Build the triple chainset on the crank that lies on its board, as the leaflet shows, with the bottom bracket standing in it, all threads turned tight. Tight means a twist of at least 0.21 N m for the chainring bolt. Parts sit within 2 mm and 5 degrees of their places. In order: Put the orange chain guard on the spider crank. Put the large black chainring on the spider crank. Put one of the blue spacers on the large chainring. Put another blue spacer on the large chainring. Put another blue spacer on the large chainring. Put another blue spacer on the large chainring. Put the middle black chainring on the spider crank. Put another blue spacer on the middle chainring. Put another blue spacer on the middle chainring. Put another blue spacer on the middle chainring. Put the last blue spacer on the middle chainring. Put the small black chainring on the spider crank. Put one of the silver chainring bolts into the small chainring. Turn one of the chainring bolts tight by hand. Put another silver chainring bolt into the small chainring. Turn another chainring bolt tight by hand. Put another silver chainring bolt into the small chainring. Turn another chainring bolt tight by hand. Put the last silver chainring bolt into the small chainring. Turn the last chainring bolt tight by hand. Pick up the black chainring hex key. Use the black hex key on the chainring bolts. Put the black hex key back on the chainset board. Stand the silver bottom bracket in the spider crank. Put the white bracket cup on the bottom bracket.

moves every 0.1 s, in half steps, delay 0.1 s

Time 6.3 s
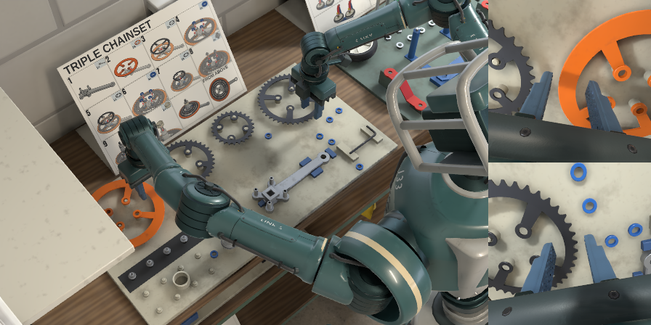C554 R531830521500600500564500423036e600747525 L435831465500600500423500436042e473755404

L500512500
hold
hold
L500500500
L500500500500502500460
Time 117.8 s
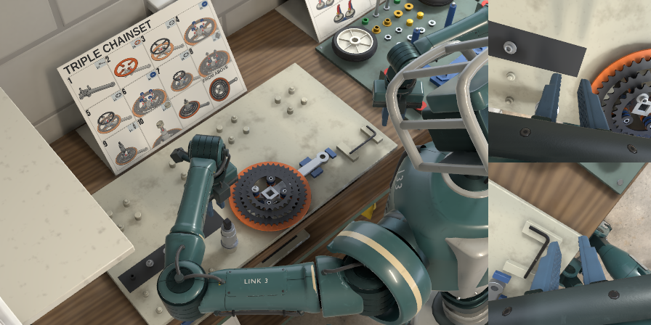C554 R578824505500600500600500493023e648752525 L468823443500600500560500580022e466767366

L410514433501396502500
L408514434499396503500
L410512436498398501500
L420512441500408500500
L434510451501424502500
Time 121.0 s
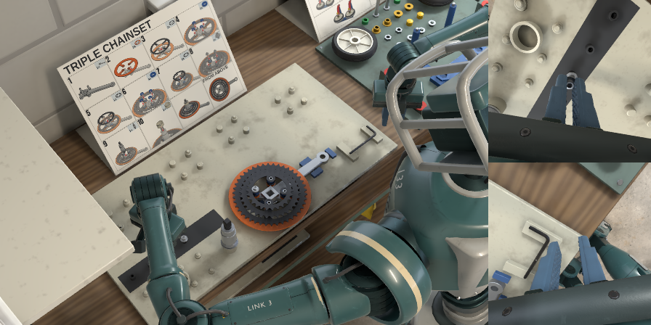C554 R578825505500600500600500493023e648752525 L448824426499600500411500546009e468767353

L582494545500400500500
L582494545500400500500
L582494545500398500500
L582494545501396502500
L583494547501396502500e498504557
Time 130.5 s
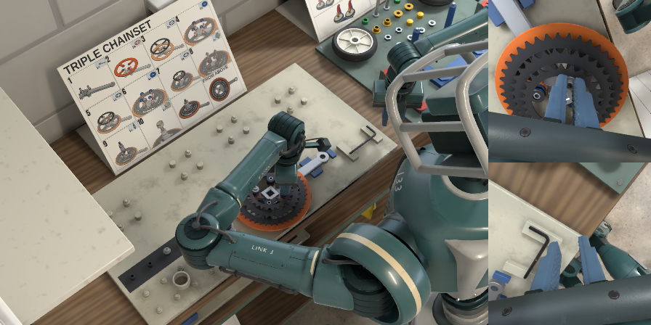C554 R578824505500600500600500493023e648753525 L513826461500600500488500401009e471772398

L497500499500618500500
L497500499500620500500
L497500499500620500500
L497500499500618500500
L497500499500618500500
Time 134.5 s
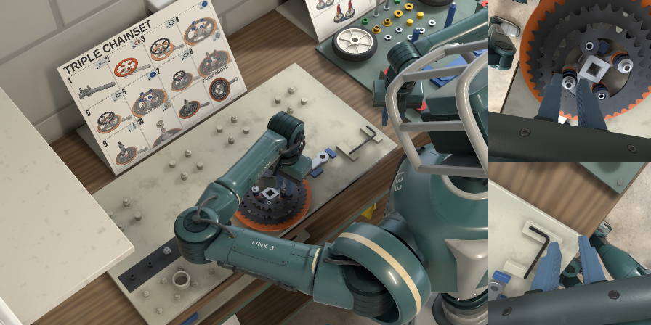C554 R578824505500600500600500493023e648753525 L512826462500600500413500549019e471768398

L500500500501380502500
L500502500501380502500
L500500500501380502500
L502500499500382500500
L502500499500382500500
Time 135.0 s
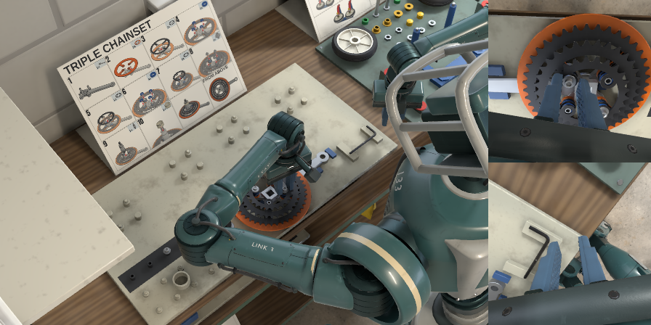C554 R578824505500600500600500493023e648753525 L512826462500600500425500434019e471771398

L500500500501380502500
L500500500501380502500e500502500
L500500500500382500500
L500500500500380500500
L500502500501388502500
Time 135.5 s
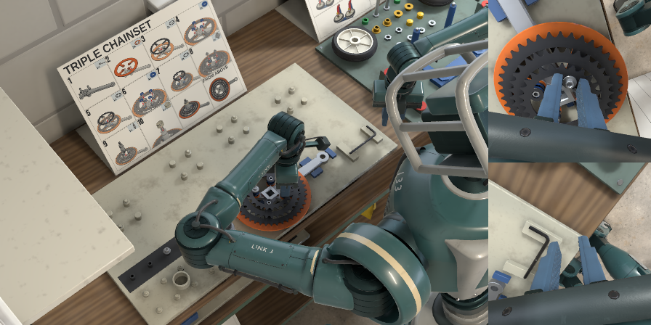C554 R578824505500600500600500493023e648753525 L512826461500600500526500403019e471773398

L500500500501430502500
L502500499500476500500
hold
L500500500
L500500500500508500481
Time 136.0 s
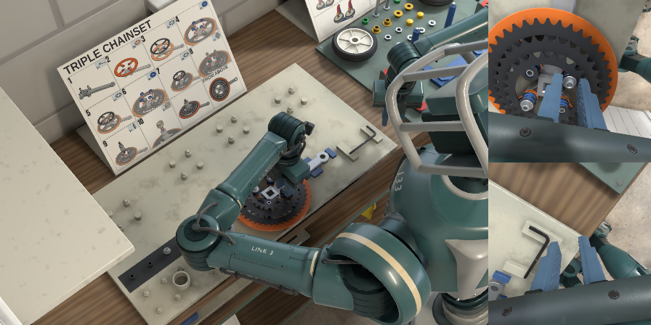C554 R578824505500600500600500493023e648753525 L513826461500600500564500423019e472774398

L500500500500550500500
L500500500499594498500
L500500500499614498500
L500500500500618500500
L497500499500620500500
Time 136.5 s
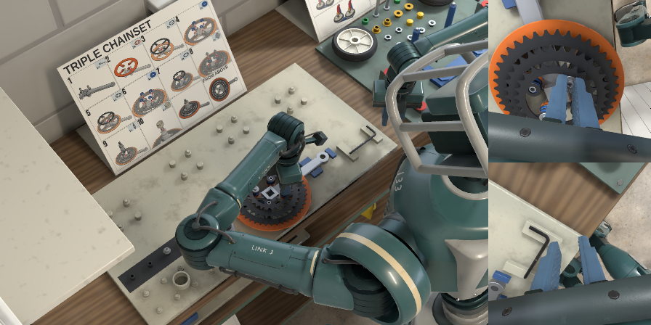C554 R578824505500600500600500493023e648753525 L513826461500600500511500401008e471773398

L497500499499620498500
L497500499499620498500e498482501
L497500499500620500500
L497500499500618500500
L497500499500618500500
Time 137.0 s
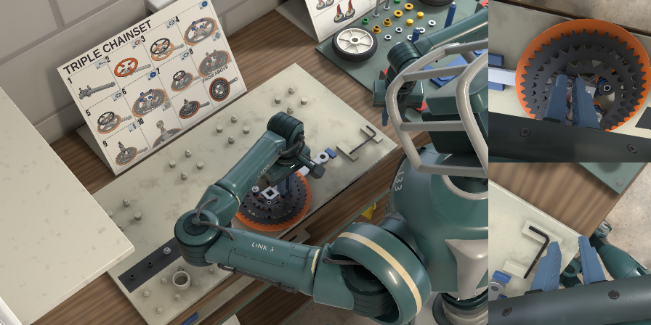C554 R578824505500600500600500493023e648753525 L513826461501600500415501447008e471769398

L497500499500620500500
L497500499500620500500
L498500501500620500500
L498500501500620500500
L498500501500618500500
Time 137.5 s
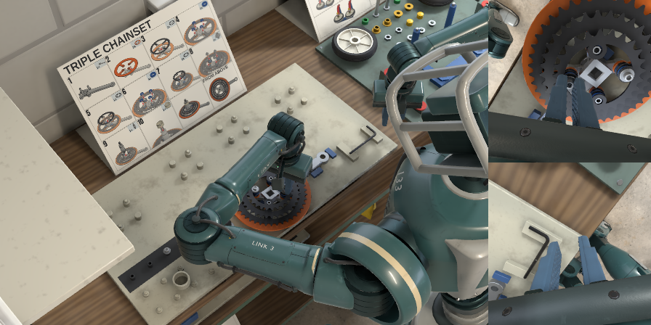C554 R578824505500600500600500493023e648753525 L513826461500600500416500554008e471768398

L498500501500618500500
L498500501500620500500
L498500501500620500500
L498500501498618501500e501486504
L498500501498618501500
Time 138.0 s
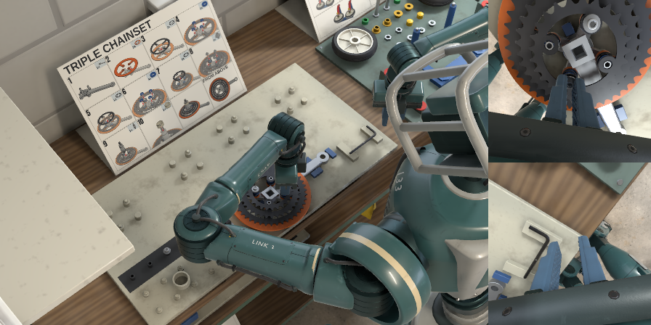C554 R578824505500600500600500493023e648753525 L513826461500600501511499599008e471767398

L498500501499620498500
L498500501499620498500
L498500501500620500500
L498500501500620500500
L498500501500620500500
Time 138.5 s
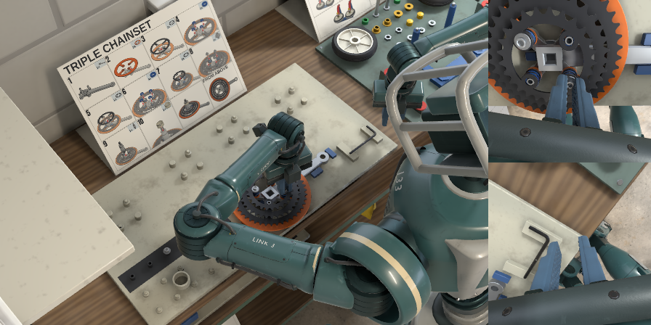C554 R578824505500600500600500493023e648752525 L513826461500600500594500533008e471765399

L498500501500610500500
L498500501500570500500
hold
hold
hold
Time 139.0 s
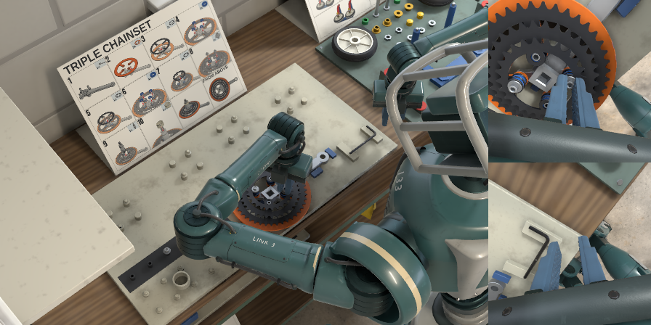C554 R578824505500600500600500493023e648752525 L513826461500600500591500459008e471764399

L498500501500450500511
L498500501501400502500e499498498
L498500501501380502500
L498500501501378502500
L498500501501378502500
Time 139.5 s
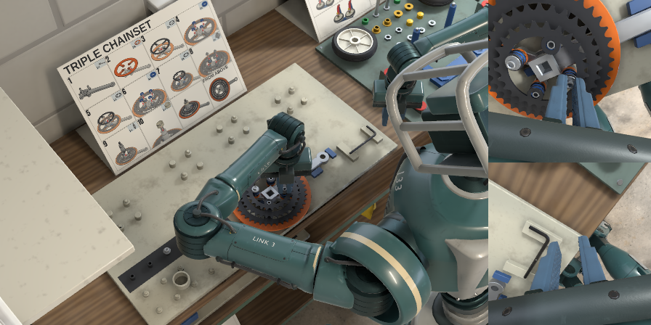C554 R578824505500600500600500493023e648752525 L513826461500600500596500526008e471764399

L498500501501378502500
L501502502500380500500
L501500502500380500500e499504498
L500500500501380502500
L500500500501380502500
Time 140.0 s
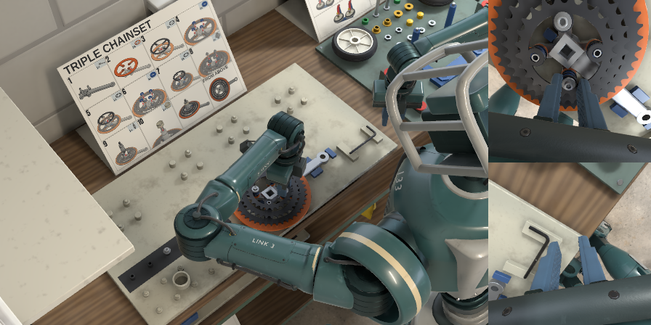C554 R578825505500600500600500493023e648752525 L512826462500600500517500599019e471766399

L500500500502382499500
L499500498501382502500
L499500498501380502500e500498500
L502500499501380502500
L500500500500380500500
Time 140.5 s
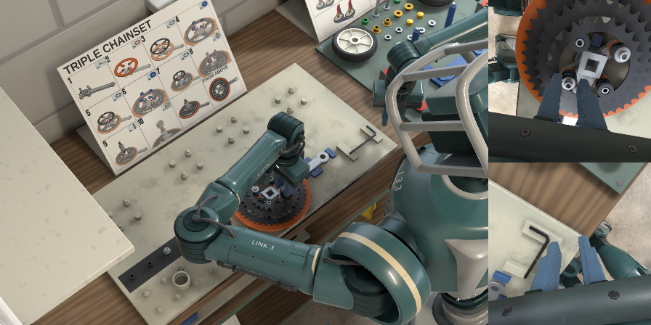C554 R578824505500600500600500493023e648752525 L512826462500600500426500567019e471767398

L500500500502382499500
L500500500501380502500
L500500500501380502500
L500500500500380500500
L500502500500382500500
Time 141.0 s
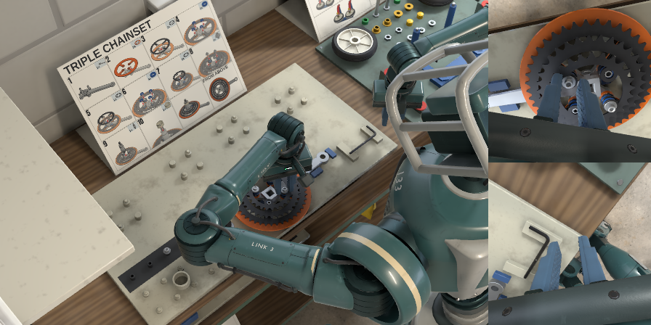C554 R578824505500600500600500493023e648753525 L512826462500600501412500452019e471770398

L500502500501382502500
L502500499501380502500e501502502
L502500499500380500500
L500500500500380500500
L500500500500380500500
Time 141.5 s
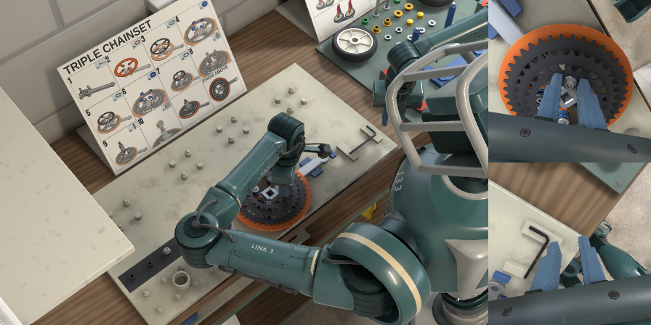C554 R578825505500600500600500493023e648753525 L512827461500600500493500400019e471772398

L500500500501390502500
L500500500500432500500
L500500500500476500500
L500500500
L500500500500500500500
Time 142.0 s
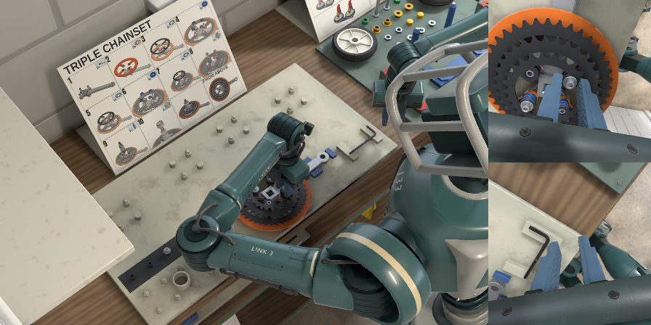C554 R578824505500600500600500493023e648753525 L512827461500600500564500423019e472774398

L500500500500508500481
L500500500500550500500
L500500500500594500500
L500500500499614498500
L500500500499618498500
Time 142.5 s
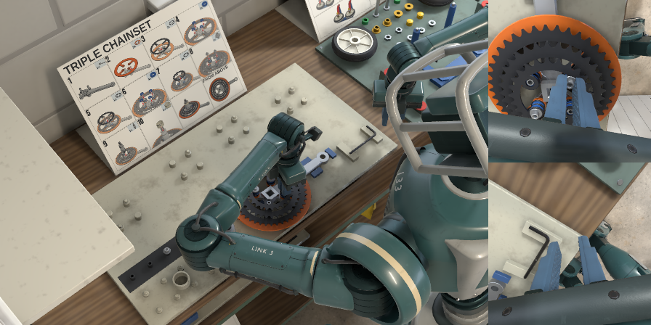C554 R578824505500600500600500493023e648753525 L512827461500600501522501402009e471773398

L500500500500620500500
L500500500500620500500
L500500500500620500500e498484501
L497500499500620500500
L497500499500618500500
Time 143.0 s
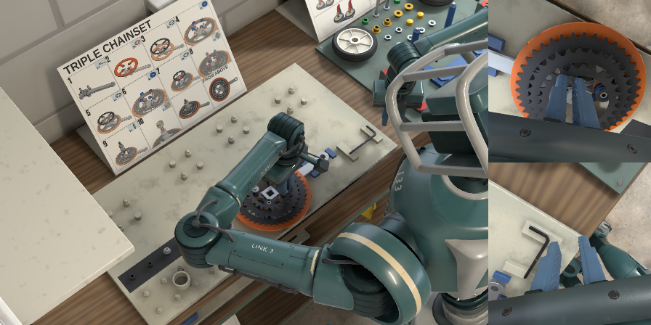C554 R578824505500600500600500493023e648752525 L512827461500600501422500438009e471770398

L497500499498618501500
L497500499497620499500
L497500499497618499500
L497500499500618500500
L497500499500620500500
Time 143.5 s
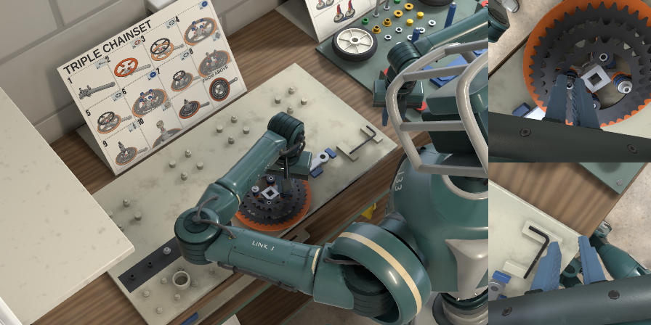C554 R578824505500600500600500493023e648753525 L513827461500600500410500543009e471768398

L497500499500620500500
L496500501500618500500
L497500502500618500500e501484504
L497500502498618501500
L497500502498620501500
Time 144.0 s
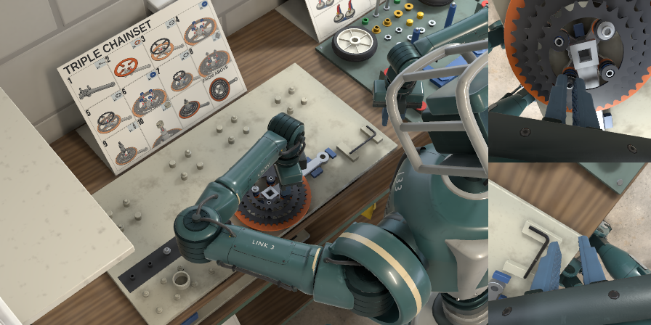C554 R578825505500600500600500493023e648753525 L513827461500600501499499600009e471765399

L497500502500620500500
L497500502500620500500
L497500502500618500500
L498500501500618500500
L498500501500620500500
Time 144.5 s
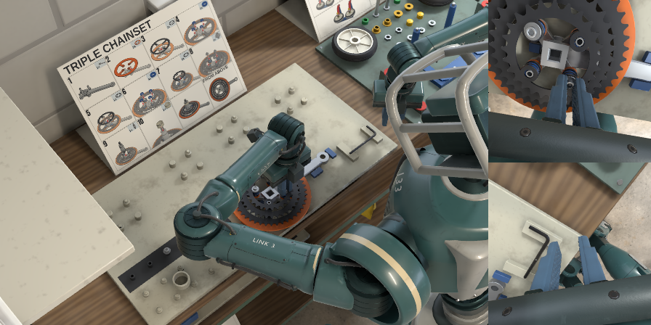C554 R578824505500600500600500493023e648753525 L513827461500600500584500554008e471765399

L498500501500620500500
L498500501500610500500
L498500501500570500500
hold
hold
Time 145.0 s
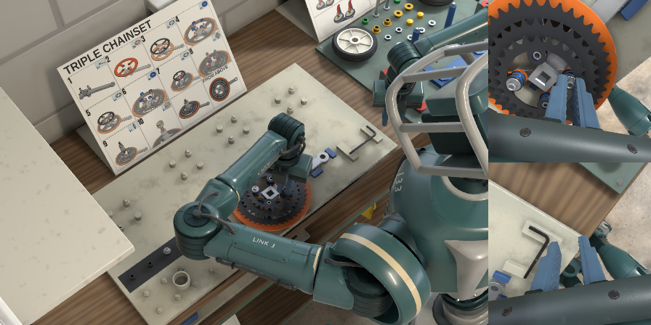C554 R578824505500600500600500493023e648753525 L513827461500600501592500460008e471764399

hold
L499500503500450500511e500496500
L499500503500400500500
L500500500500382500500
L502502499500382500500
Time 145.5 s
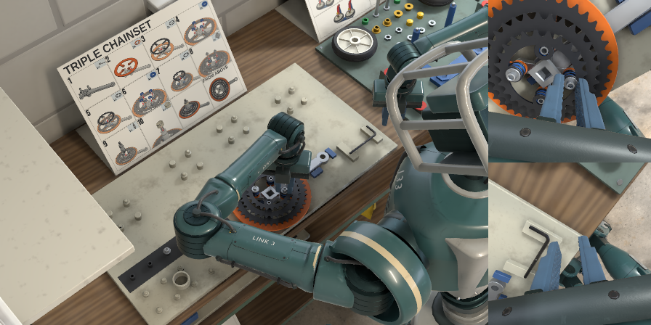C554 R578824505500600500600500493023e648752525 L512827462500600500600500506019e471764399

L500500500500380500500
L500500500500380500500e499502498
L500500500501382502500
L500500500501382502500
L500500500500380500500
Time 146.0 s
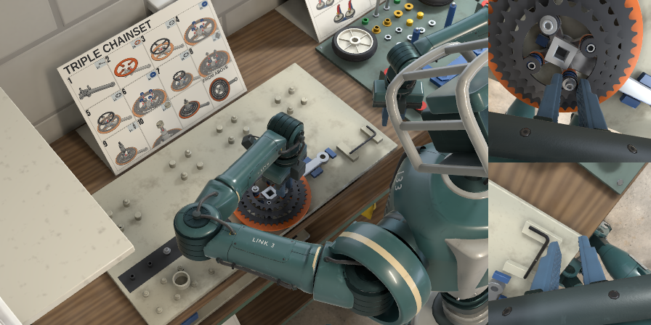C554 R578824505500600500600500493023e648752525 L512827462500600500539500592019e471766399

L500500500500380500500
L500500500501382502500e500504500
L500500500501382502500
L500500500501382502500
L500500500501382502500
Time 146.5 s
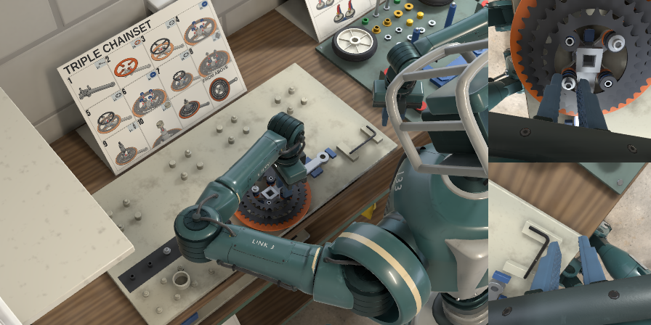C554 R578824505500600500600500493023e648752525 L512827462500600500434500575019e471768399

L500500500501380502500e499500498
L500500500500380500500
L500500500500382500500
L500500500501382502500
L499500498501380502500
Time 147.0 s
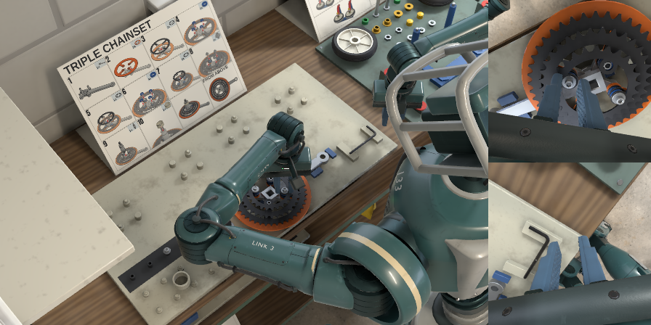C554 R578824505500600500600500493023e648753525 L512827462500600500403500474019e471769398

L502500499501388502500
L500500500500430500500
hold
hold
hold
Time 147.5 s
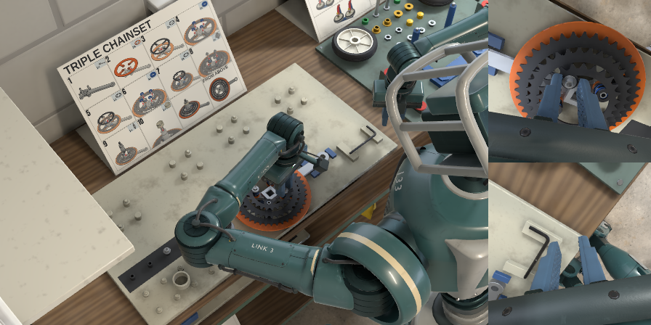C554 R578824505500600500600500493023e648753525 L512827461500600500439500421019e471771398

L500500500500550500480
L500500500500598500500
L500500500500618500500
L499500498500620500500
L497500499499618498500
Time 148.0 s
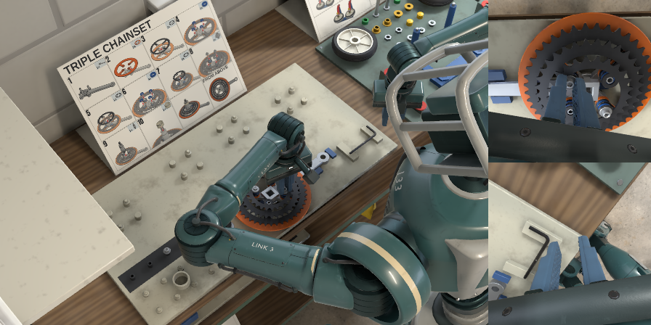C554 R578824505500600500600500493023e648753525 L512827462500600500405500468009e471770398

L497500499499618498500e499484503
L497500499500618500500
L497500499500618500500
L496500501500620500500
L496500501500620500500
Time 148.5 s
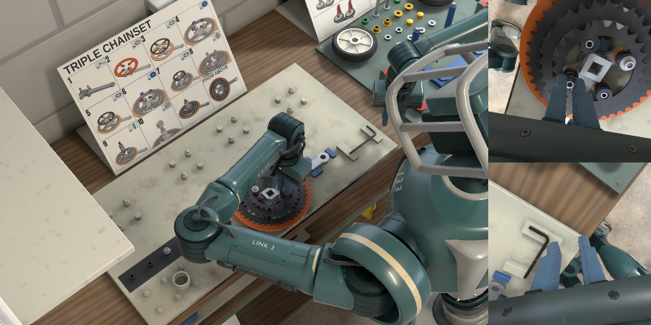C554 R578824505500600500600500493023e648753525 L513827462501600500438500578009e471767398

L496500501500618500500
L494500502500618500500
L494500502500618500500
L495500503501618502500
L495500503501618502500e501486502
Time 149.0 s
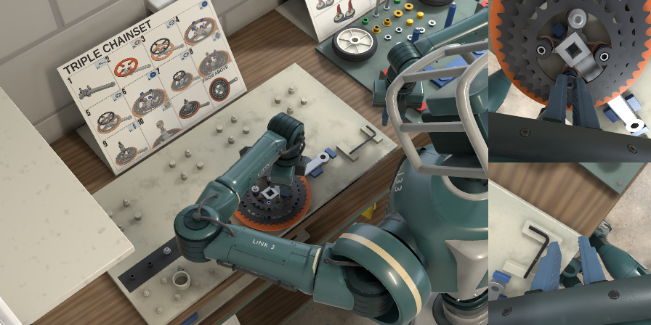C554 R578824505500600500600500493023e648753525 L513827461501600500533500594009e471766398

Re503498501 L497500502500620500500
L499500503500620500500
L500500500500620500500e500492500
Re500498500 L500500500500620500500
L500500500500612500500
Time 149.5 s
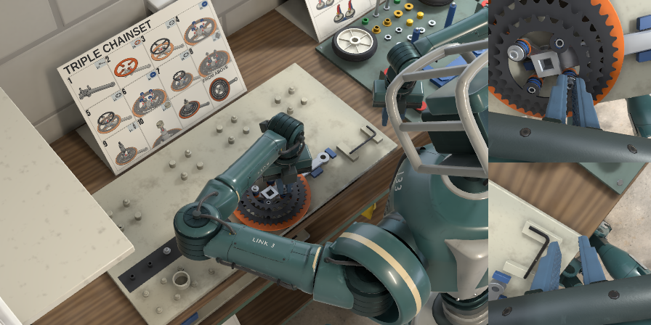C554 R578824505500600500600500493023e648752525 L512827462500600501599500512008e471764399

L500500500498570501500
L500500500498526501500
L500500500500506500500
hold
hold
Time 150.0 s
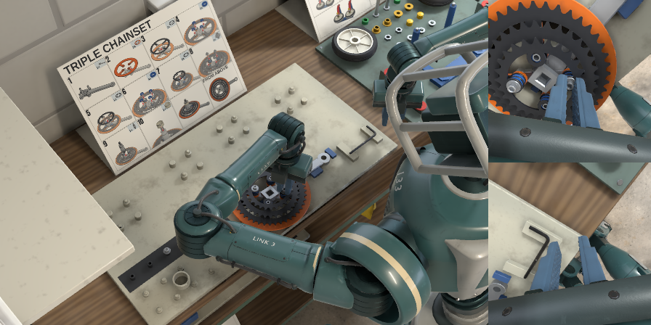C554 R578824505500600500600500493023e648753525 L512827462500600500592500460009e471764399

L500500500500500500513
hold
hold
hold
L500498500
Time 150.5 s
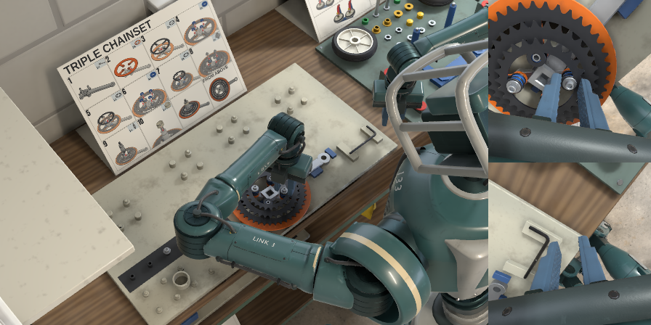C554 R578824505500600500600500493023e648753525 L512827462500600500592500460022e471764399

L500488500
L496476498500496500500
L483466490500482500500
L466466482500462500500e489478466
L441482471500434500500e484486448
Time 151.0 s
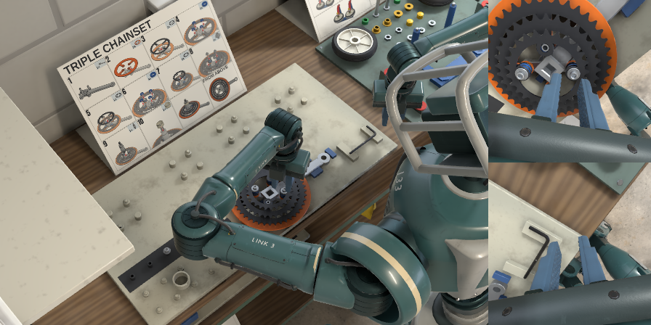C554 R578824505500600500600500493023e648753525 L510821460500600501595500469022e470762397

L423502459500412500500e481498430
L415512454500404500500e483504422
L413512455500404500500e488504426
L413512455500402500500e493504430
L412512454500402500500
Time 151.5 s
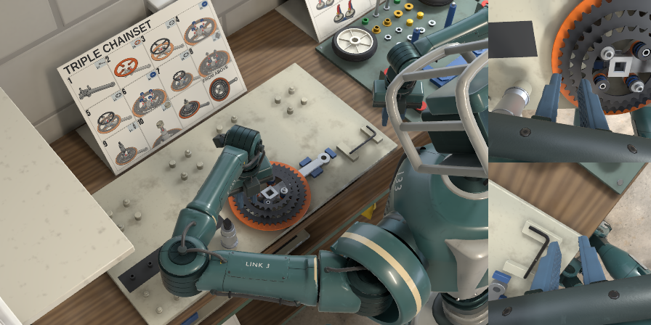C554 R578825505500600500600500493023e648753525 L486822448500600501582499557022e466761375

L412512454498402501500
L413512455498402501500
L413512455498402501500
L413512455501404502500
L414512453501404502500
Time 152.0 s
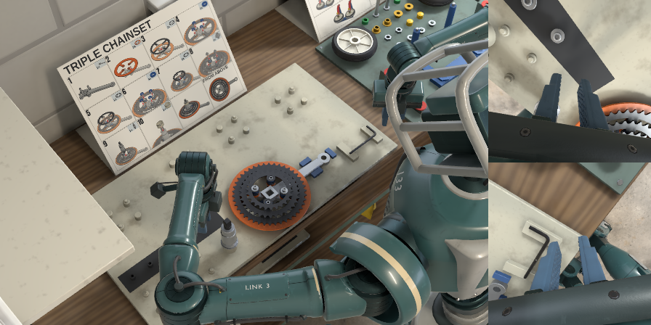C554 R578824505500600500600500493023e648753525 L464825437500600500513500599022e466762363

L416512456498406501500e504496471
L428510462498418501500
L445506473499438503500
L470504484501466502500
hold
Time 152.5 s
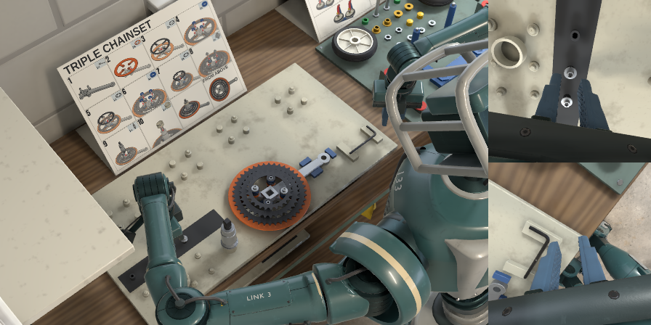C554 R578824505500600500600500493023e648752525 L446828427500600500443500582022e467763356

L500500500500500500500
hold
hold
L503510501
L503518501498500501500
L503522501
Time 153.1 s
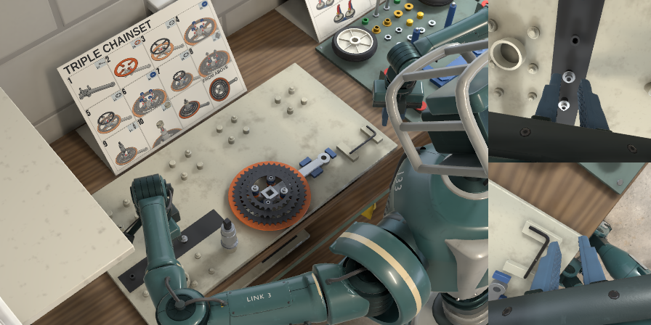C554 R578824505500600500600500493023e648752525 L445829427500600500442500581022e467763355

L500520500
hold
hold
L500500500
hold
L500500500500500500478
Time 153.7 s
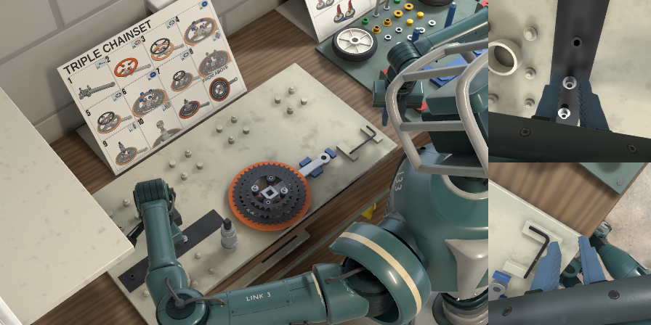C554 R578824505500600500600500493023e648752525 L446833427500600500442500581022e467765356

hold
hold
hold
L500496500
L500476500
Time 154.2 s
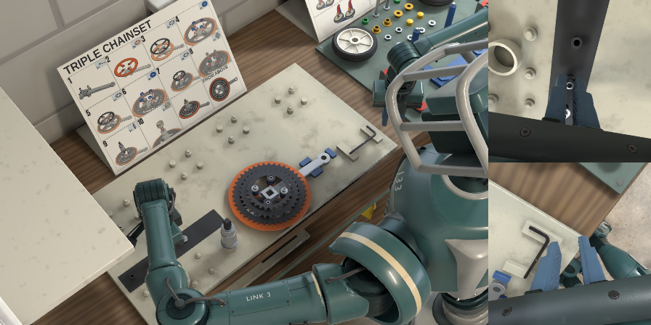C554 R578824505500600500600500493023e648752525 L446832427500600500442500581009e467765356

L504458502500496500500
L518462509500470500500
L536476517500440500500
L553486524500416500500
L561492528501400502500
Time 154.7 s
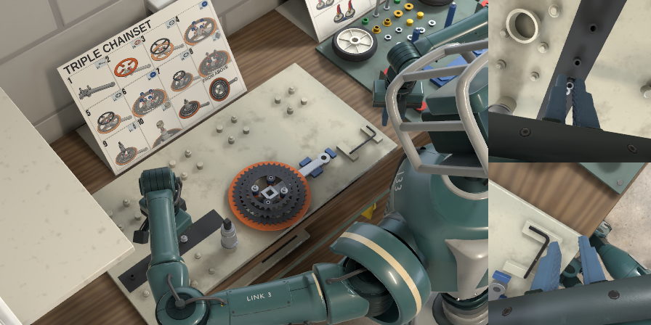C554 R578824505500600500600500493023e648752525 L453824430500600500415500553009e467762357

L565494530501394502500e496494522
L565494530500394500500e495490525
L565494530500394500500
L564494529500392500500
L564494529501392502500
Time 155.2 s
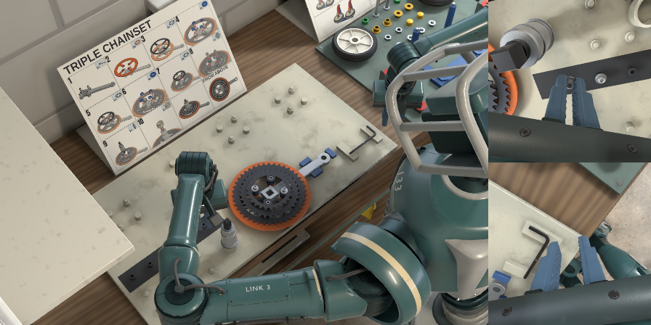C554 R578824505500600500600500493023e648753525 L470823438500600500410500457009e466761363

L565494530501392502500
L565494530500392500500
L562494530500394500500e499494544
L564494529500394500500
L565492530500392500500
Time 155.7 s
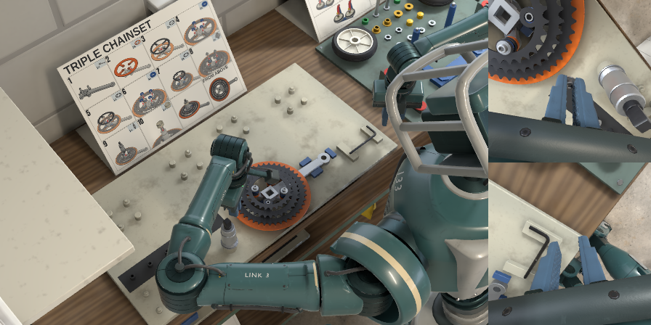C554 R578824505500600500600500493023e648752525 L486821446500600500477500403009e465761372

L565494530500392500500
L561498528500396500500
L550506524500416500500
L537512518500438500500e507502534
L518510509500466500500
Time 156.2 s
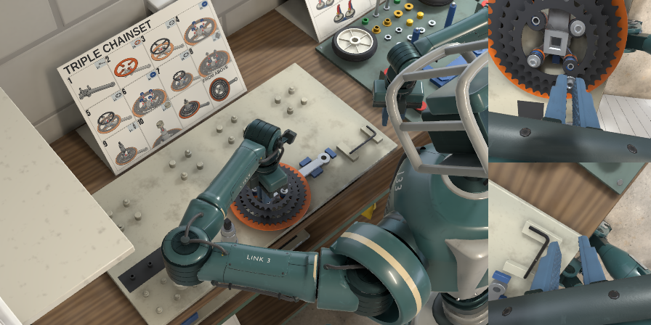C554 R578824505500600500600500493023e648752525 L502821453500600500561500421009e467762385

hold
L500500500
hold
hold
L498504501501500502500
L498508501
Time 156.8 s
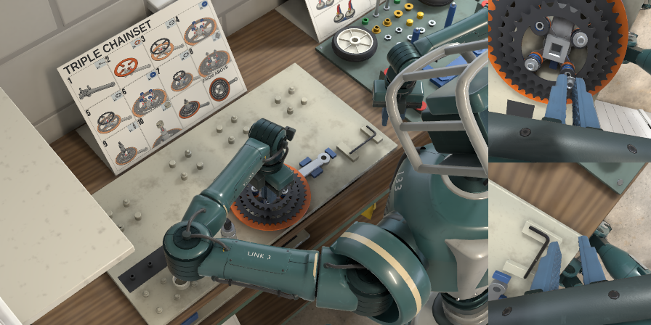C554 R578824505500600500600500493023e648752525 L503822454500600500568500427009e467762387

L498510501
L498510501502500499500
L498510501
L500510500
L501510502
